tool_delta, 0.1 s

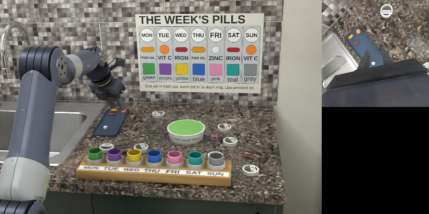R -175 596 1452, 26 88 40, 85 0 -53, 34. Base. Camera 1535, -2 39 92, 100 4 0

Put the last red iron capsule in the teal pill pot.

R515457520508507487500 B500500500
